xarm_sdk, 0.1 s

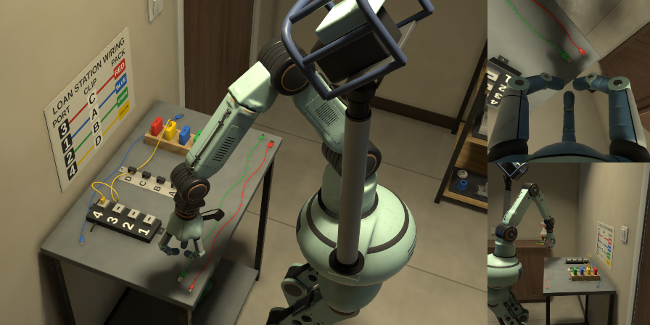R 311 325 117, 6 8 -100, -23 97 7, 15, tips 0 -16 133, 13 8 132, -14 8 133. Base. Camera -126 1216 1435, 22 -67 -70, -93 -36 5
arm.set_servo_cartesian([311.4, 324.5, 117.2, 176.3, 4.3, -167.2])
arm.set_gripper_position(92)
arm.move_thumb(0.0, -15.8, 132.7)
arm.move_index(13.4, 7.9, 132.4)
arm.move_middle(-13.5, 8.1, 132.6)
base.move(0.0, 0.0, 0.0)

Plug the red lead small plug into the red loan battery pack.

arm.set_servo_cartesian([301.3, 334.9, 113.8, 177.7, 5.6, -151.8])
arm.set_gripper_position(95)
arm.move_thumb(0.0, -16.5, 132.2)
arm.move_index(13.6, 7.9, 132.2)
arm.move_middle(-14.1, 8.6, 132.4)
